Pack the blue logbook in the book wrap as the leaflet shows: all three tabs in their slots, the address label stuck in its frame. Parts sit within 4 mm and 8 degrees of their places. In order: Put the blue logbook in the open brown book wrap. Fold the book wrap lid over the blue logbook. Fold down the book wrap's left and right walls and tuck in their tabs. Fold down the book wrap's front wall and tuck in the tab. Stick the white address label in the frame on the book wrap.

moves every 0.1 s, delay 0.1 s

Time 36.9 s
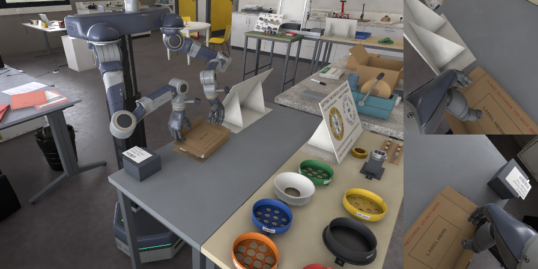C530 R483658528533584543454554430045t515517624i521576625m504577625r487576622l473578609e426618475 L522658553478591466434460436075t515498625i521408625m504408625r487407622l473409608e529597629

R506498494499498499500t500497500i500503500m500502500r497508501l508499500 L512514499499504498500l499496499
R517493481498494499500l507499500 L503507500
R525492468496491499500t500493500i500507500m500507500r497512500l505504501e508481484 L500502500
R528498461495488498500r498513500l505501501e505478481
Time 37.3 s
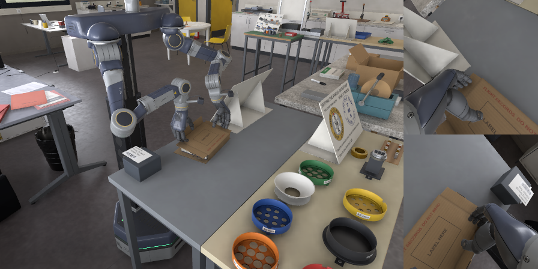C530 R488656522531585543459553426050t515515624i521579625m504579625r487579622l472580609e427616473 L525661553478591466431461439077t515500625i521407625m504408625r488408622l472405607e529597630

R523507464495488498500t500495500i500505500m500505500r498514499l503503501
R513514476497491499500r498513499l502501501 Lm500497500r499498500
R505518488498495499500 L498503501r500499500
R502520495r499504499l502501500 L500511501
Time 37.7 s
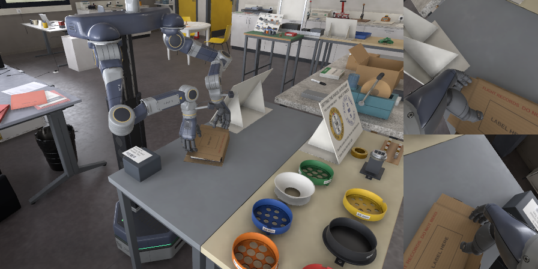C530 R497660509526586543472549418061t515509624i521585625m504585625r485592621l472585611e427610468 L526662553478591466431461439078t515500625i521407625m504406625r487406622l472405607e529597630

R500519497499500500500r500499500l501500500 L502517500m501500500r500501500
R500518500499500501500r501498501l500501499e502502502 L501518500500500499500
R501519503499501501500r502499502l499502499 L499518499501500500500m500501500
R502521504499501500500i500504501m500507502r502501502l499504499 L499517498501500500500i500495500
